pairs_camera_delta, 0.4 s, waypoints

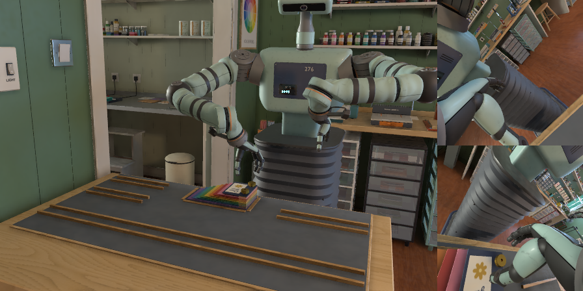R 94 82 1247, -2 97 24, 86 -11 51, 61, tips 13 3 104, 20 76 105, 5 76 105. L 316 2 1189, -5 96 28, -38 24 -89, 81, tips 13 25 94, 18 -104 95, 3 -104 96. Base. Camera 1267, 2 -97 -24

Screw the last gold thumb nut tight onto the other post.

R: position x=-71 y=-35 z=+24 rotation rx=+0.2 ry=+0.0 rz=+0.0 grip=+1 thumb thumb_x=+0 thumb_y=-1 thumb_z=+0 index index_x=+0 index_y=+0 index_z=+0 middle middle_x=+0 middle_y=+1 middle_z=+0 | L: position x=-1 y=+0 z=+0 thumb thumb_x=+0 thumb_y=+0 thumb_z=+0 index index_x=+0 index_y=+0 index_z=+0 middle middle_x=+0 middle_y=+0 middle_z=+0 | base forward=+0 left=+0 turn_left=+0.0
